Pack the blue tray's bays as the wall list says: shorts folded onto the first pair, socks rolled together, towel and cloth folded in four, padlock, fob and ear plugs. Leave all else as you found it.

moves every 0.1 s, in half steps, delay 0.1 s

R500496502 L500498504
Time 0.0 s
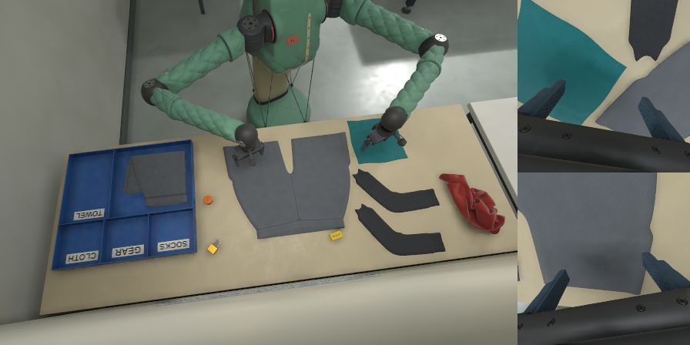C568 R482782380500600500411500455110e379745450 L624782394500600500411500455110e695740498

L500496502 B500498500
B502493498
B504486496
R498500500 L498498500 B505479495
B506472494
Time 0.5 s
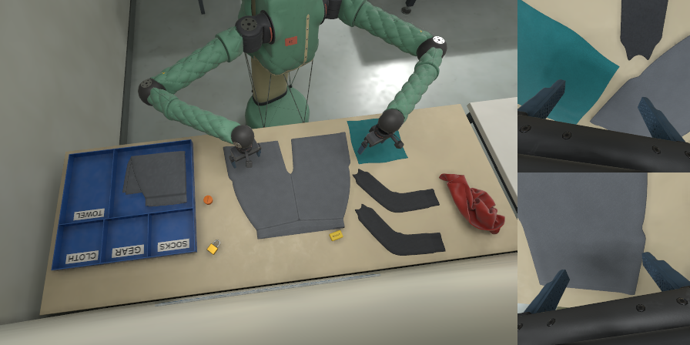C568 R477782377500600500410500456110e375745449 L619782390500600500410500456110e692740494

B508466491
B510461490
B510457489
B511452488
B512449487
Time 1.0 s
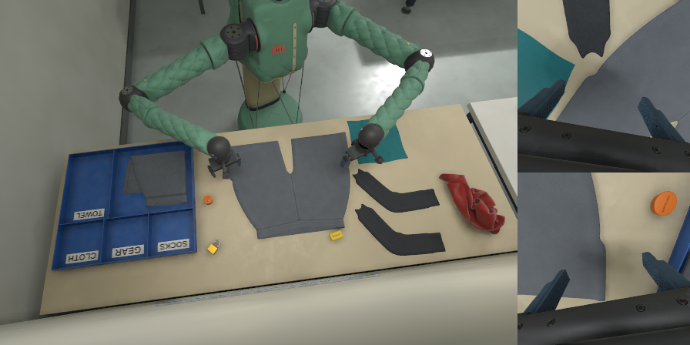C568 R454782366500600500409500459110e356745442 L596782374500600500409500459110e674740477

B512448487
B512446487
B512447487
B512448487
B512451488
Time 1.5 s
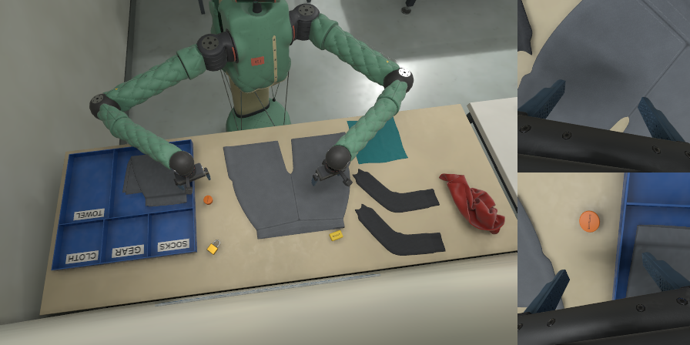C568 R420782351500600500407500464110e326745432 L563782352500600500407500463110e646740451

B511453488
B510458489
B509463490
B508468492
B506475494
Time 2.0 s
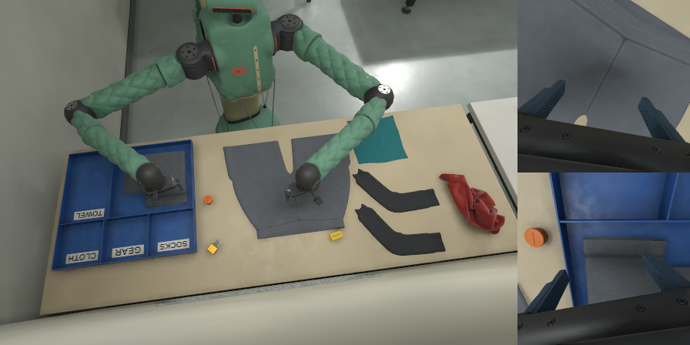C568 R392782340500600500405500467110e301745425 L535782336500600500406500467110e622740431

B504482495
B503489497
hold
hold
hold
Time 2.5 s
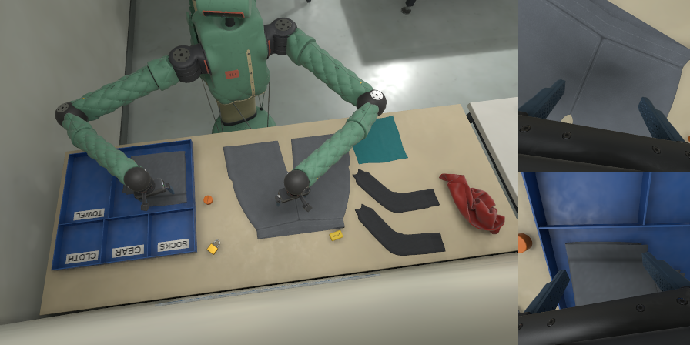C568 R385782338500600500405500469110e292745422 L527782331500600500405500468110e613740424

hold
hold
hold
hold
hold
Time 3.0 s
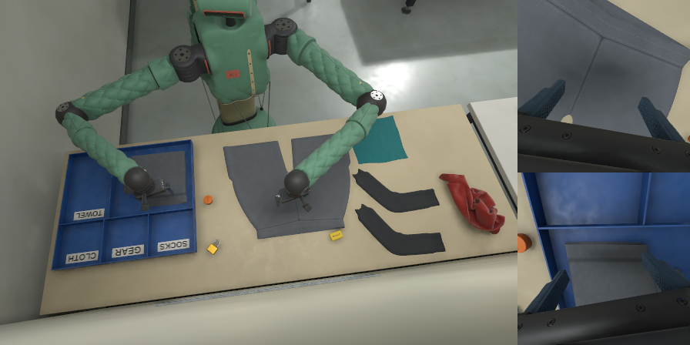C568 R384783338500600500405500469110e292745422 L527782331500600500405500468110e612740424

R522496501500506500460 L510498512500506500460
R544496498500512502460 L523498523500512500460
R570498497498518502460 L535498535498518502460
R588498497498522502464 L544498542498522504460
R596498495498524502500 L546498546498526502460
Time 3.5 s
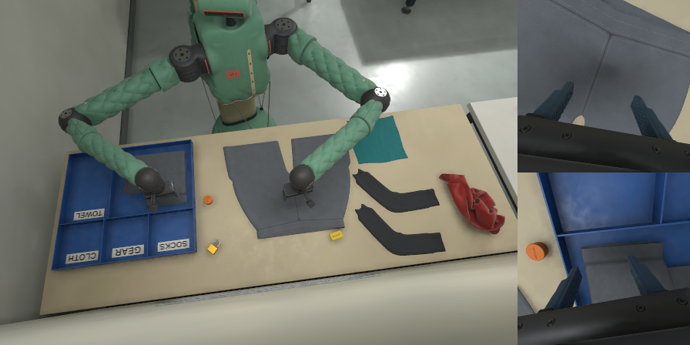C568 R396783337499600500402499479070e297746415 L533782336499600499402499479076e617741428

R596498495498526502500 L546500546498526502476
R594498495498526502500e563506424 L544502546500526502500e533506537
R596500495498526502500e571504421 L544500546500526502500
R594500495498524502500e573508425 L542500545498524502500
R596500495498526500500e577510427 L544502546498524502500
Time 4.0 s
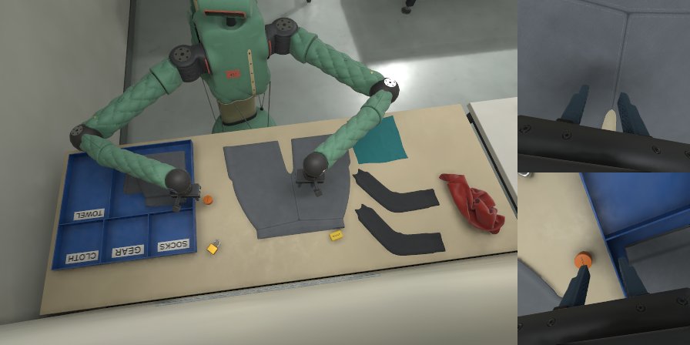C568 R422783335496600499400496504044e312747396 L545783349497600498400497504044e630742441

R594500493498526500500 L542500547500526502500
R594502493498524502500 L540502547500526502500
R594500493498524502500 L538502545498524502500
R594500495498526502500 L540502545498524502500
R594502495498526502500 L542502547500526502500e526506543
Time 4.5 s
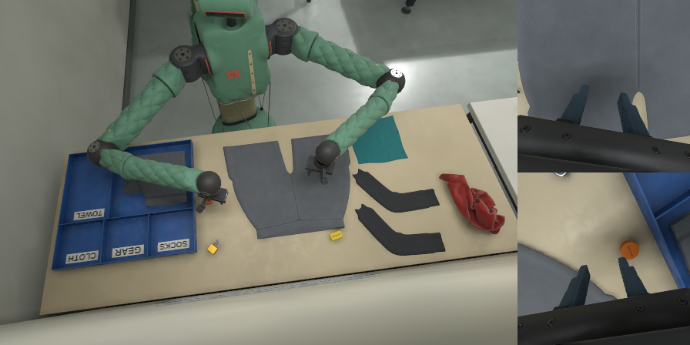C568 R449784332494600499404495528044e333749378 L556784361495600498404496527044e640745455

R594502493498524500500 L540504547500526502500e526506545
R596502493496524500500e594502451 L538504547498526502500e524510547
R596502493496526502500 L536504545498526502500e524512547
R594502493498526502500e597482458 L536502543500524502500
R592504493498524502500 L536504545500524502500
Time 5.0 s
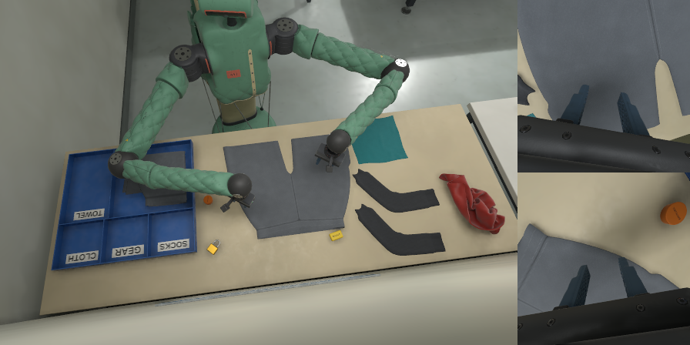C568 R475786329492600499414494551044e356749365 L567786373493600498414495550044e648746470

R592502491498524500500e597482466 L534504545498526502500
R592502491498524500500 L532502545498524502500
R594500489496524502500 L532502545498524502500
R596504489496524502500 L532502545498524502500
R602504486496524500500 L532504549496524502500e516502555
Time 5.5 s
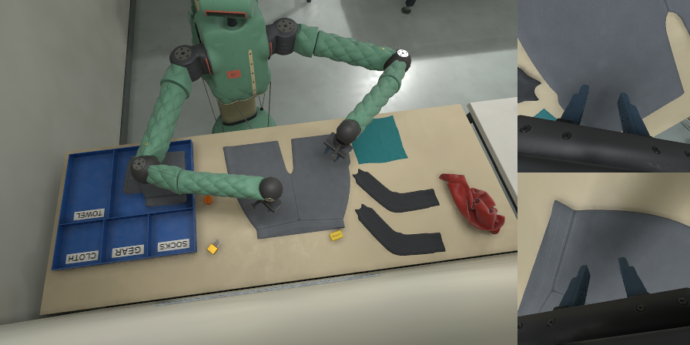C568 R502787326489599499428493569044e382744357 L577788385490599499428494570044e654748486

R602504486494522500500 L532502549496522502500
R606504486494522500500 L532502551496522502500
R606504486496522502500 L532504551498524502500
R602504486496522502500 L530504549498524502500
R601506484496524500500 L530504547496522502500
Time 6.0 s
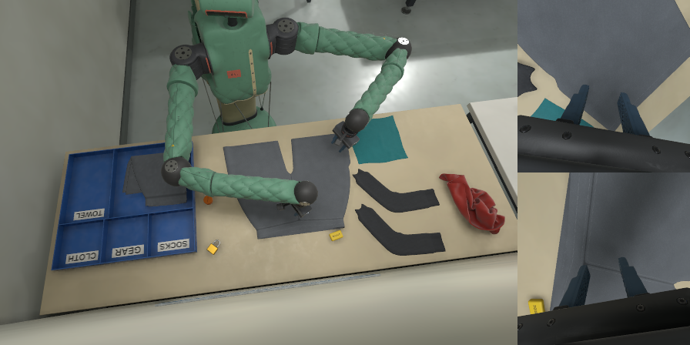C568 R531789322487599499446494584044e412744354 L586789398487599498446495584044e659749504

R597508484494524500500 L528506547496522500500
R596508487494522502500 L526508547498524500500
R592510487496522502500 L526510545498524502500
R588512487496524500500 L526510541496522502500
R584514489494524500500 L521512537496524502500
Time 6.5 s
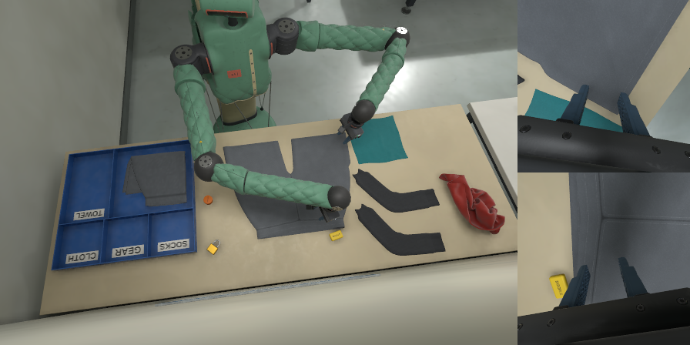C568 R558792318484599499466496594044e443743358 L594793411485599498466497594044e661749521

R576514489494522500500 L519514535498524502500
R566516490496522500500 L517516531498522502500
R560522494496522500500 L515518525496522502500
R546532496496514500500 L511528520498516500500
R532538497496506500500 L507538516500508500500
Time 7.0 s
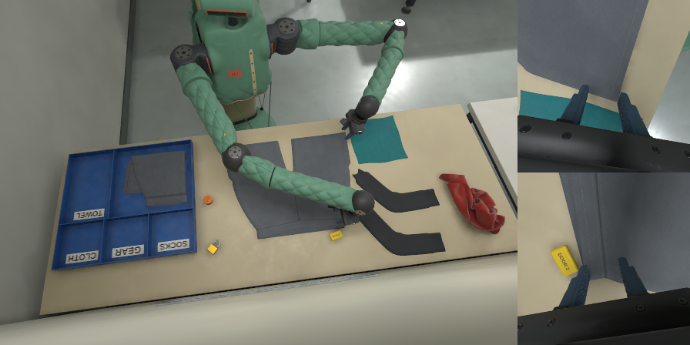C568 R579798315483599499487499599044e470744367 L600798419483598498487500599044e661749534

R518538497 L502538510
R512532502 L502532506
R502518500500500500500 L500518504e500502496
Le500500492
R496496502
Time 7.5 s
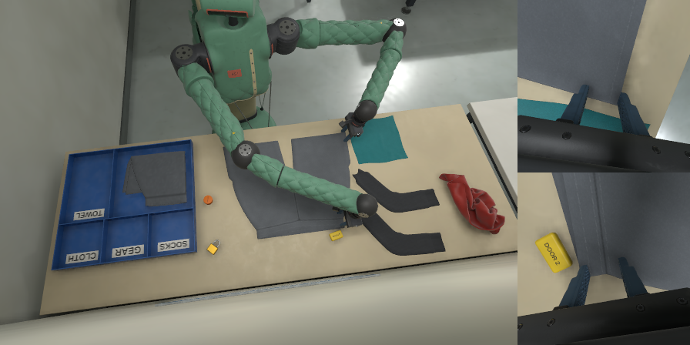C568 R583807315482598498489500599044e478749372 L601807421482598499489499599044e660750537

hold
L498496500
hold
L496494500
L494492500
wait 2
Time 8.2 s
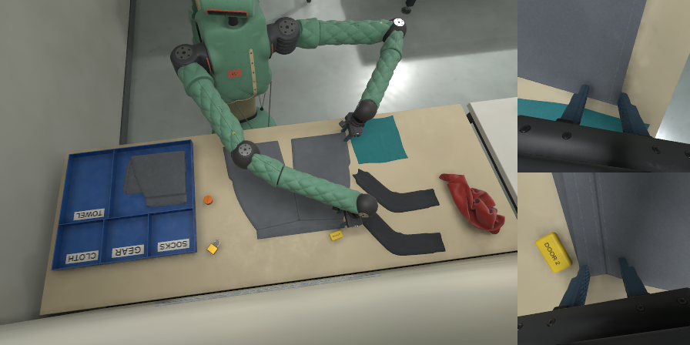C568 R583807315482598498488500599044e478749372 L601807421482598499489499599044e660750537

hold
R496502502 L498502498
R494506502 L498506496
R494508500 L498506496
R494506500 L498506496
hold
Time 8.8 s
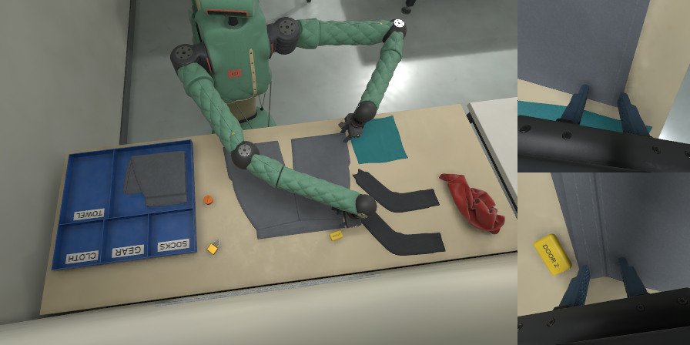C568 R583808314482598498489500599044e478750372 L601808420482598499489499599044e660751536

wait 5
L498498502
hold
hold
hold
R496500502 L498498502
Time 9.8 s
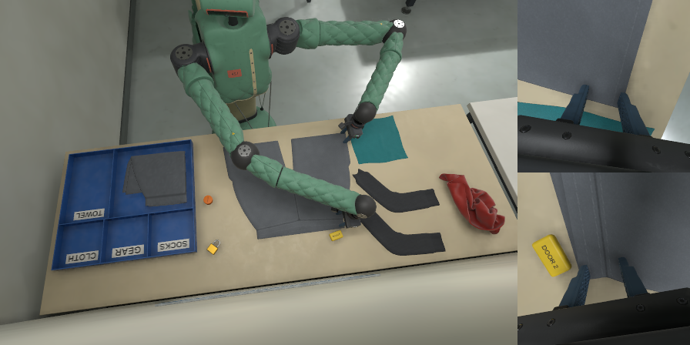C568 R583809314482598498488500599044e478750372 L601809420482598499489499599044e660751536

R496502502 L498502502
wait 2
R496500502
hold
R496500502500500500490 L498498500500500500490
R496500506 L498498496
R494500510 L498500492
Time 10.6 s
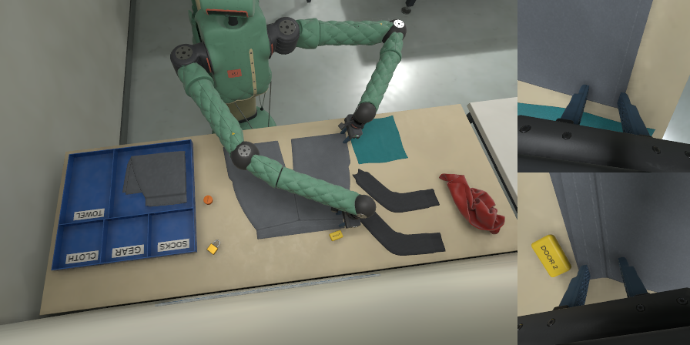C568 R583809314482598498488500599044e478750372 L601810420482598499489499599044e660751536

L498500494498500500497
R496500506
hold
hold
hold
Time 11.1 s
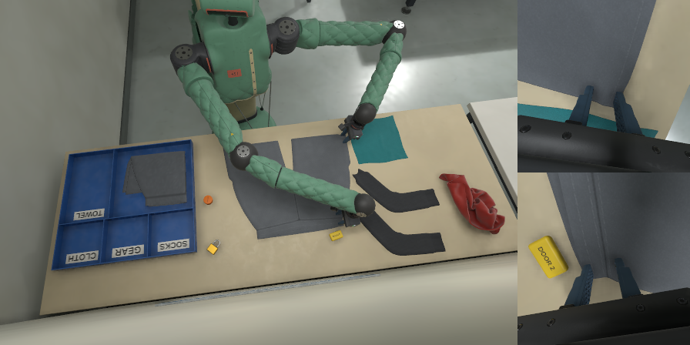C568 R582809315482598498488500599034e477750371 L601810418482598498489500599032e660751535

hold
R496500508500500500490 L500498494500500500490
R497500514500500500490 L500498490
R496500510502500500490
R496500506502500500490 L498498498
R496500504500500500497
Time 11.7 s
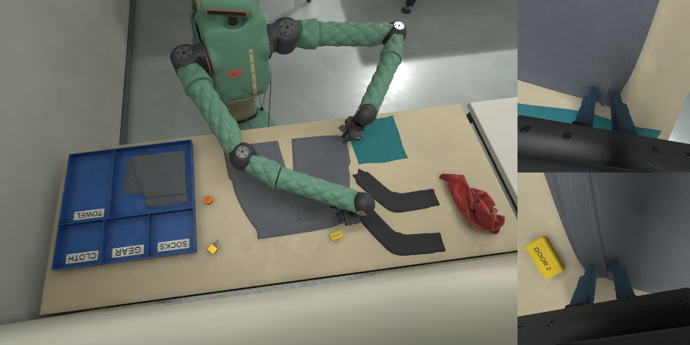C568 R582809317482598498488500599023e476750371 L601810417482598498489500599022e661752534

hold
hold
hold
R496502508502500500490 L498498494500500498490
R495502514500500500490 L500498488500500498490
R494502512500500500494 L498498492500500500490
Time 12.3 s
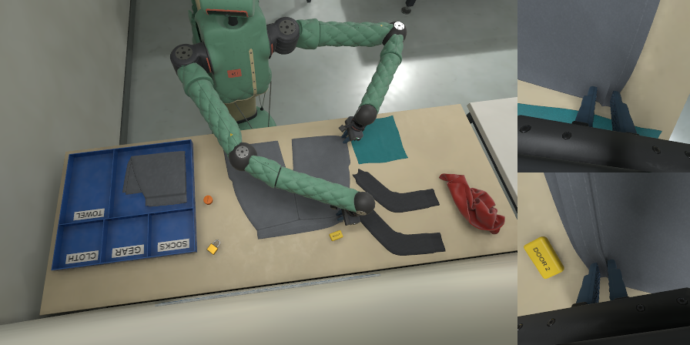C568 R582809318482598498488500599013e475750370 L601810416483598498489500599022e661752533

R496502506502502500494 L498498498500500500494
L498498500500500500494
hold
hold
hold
L498498502498500500490
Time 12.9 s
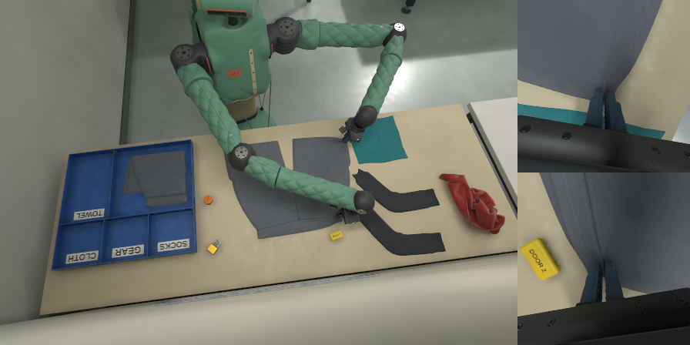C568 R582809319482598498489500599007e475750370 L601810415482598499489499599005e661752532

hold
hold
hold
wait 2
R494492502500500498500 L494484500
R490482502 L488468498502500498500
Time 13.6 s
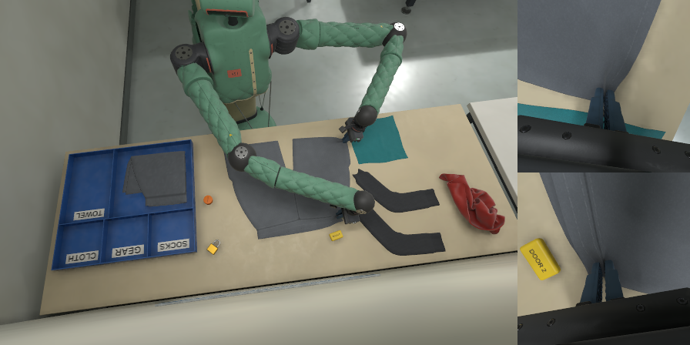C568 R582809319482598498489500599007e475750370 L601810415482598498489500599004e661752532

R486470501500500496500 L478450499502500496500
R482460501 L472434499500500496500e501484472
R478456501502500496500 L468432499500500496500
R478460501502500496500 L466434497500500496500
R478460499500500494500 L464438495500500496500
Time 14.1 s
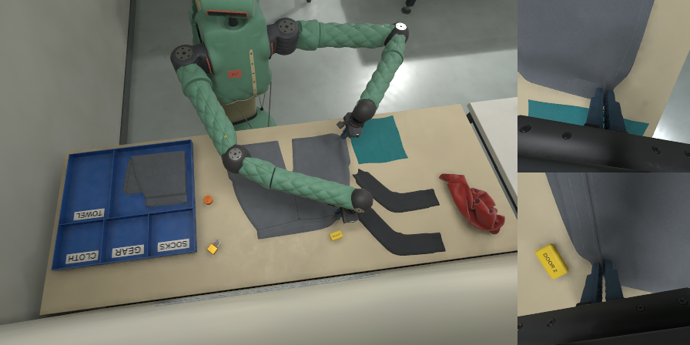C568 R579802319485599499489500599007e468747367 L596796415485599498489500599004e661749528

R478460499500500494500 L462438497502500494500
R474462499502500494500 L460438497502500494500
R472464499502500494500 L458442498502500494500
R472464499502500494500 L454442496502500494500
R470464499502500494500 L452444496500500494500
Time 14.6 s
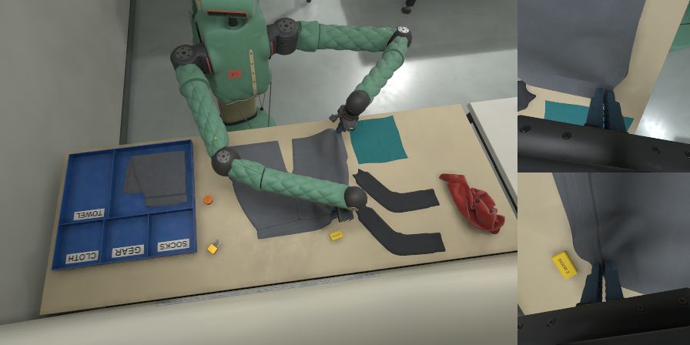C568 R573792318490600499489500599007e458743362 L586780413491600499489500599004e660745516

R468466499500500494500 L450444496500500494500
R470466499500500492500 L452448496502500494500e490476440
R470466497502500492500 L450448496502500492500e488478434
R468466497502500492500 L448448496502500492500e486478432
R466470497502500492500 L448452496502500492500
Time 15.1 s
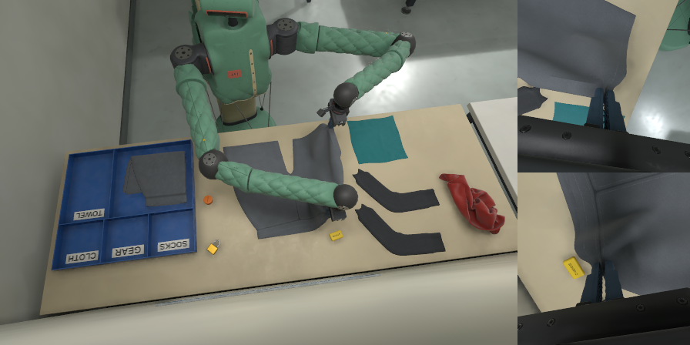C568 R565783317497600500489500599007e447741359 L573766412497600500488500599004e658739500

R466468499502500492500 L446450496502500492500
R466470497502500490500e472512493 L442452496502500492500e478464433
R466470497502500490500e472514493 L442454496502500492500e474442441
R464474499502500492500 L440458496502502490500e472422449
R462474499500500492500 L440460496500502490500e466422449
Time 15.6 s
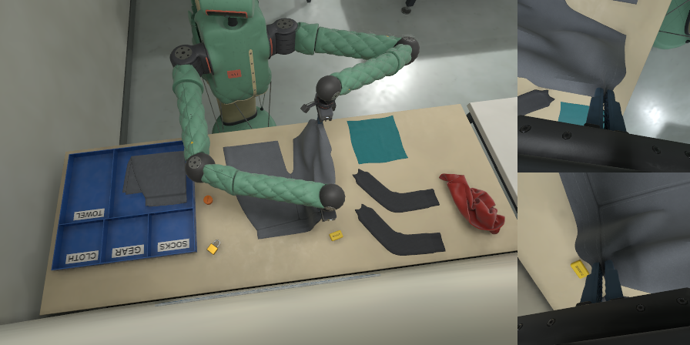C568 R556776316506600501489500599007e434741356 L558754410505600501488499599004e652727483

R462478497502500490500 L438464494500500492500e464426451
R462480497502500490500 L438470494502500492500e460436447
R460482497502500492500 L436472494502500492500e456442444
R458482498502500492500 L432472494500500492500e450432448
R458484496502500490500 L430472495500500492500e446436446
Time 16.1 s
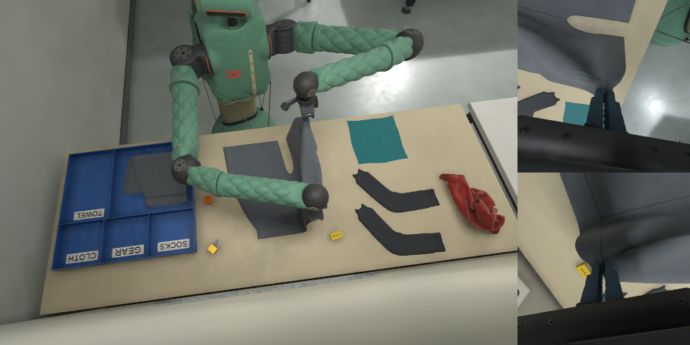C568 R546771315514599502489500599007e421742354 L542745408514599502489499599004e641706469

R458486498502500490500 L430476495502500492500e446454440
R458488498502500492500 L432482494502500492500e440454442
R458490498500500492500 L432486494500500490500e434438452
R460494497500500490500 L434494496500500490500e432444452
R460496497502500488500 L436500496502500490500e436466446
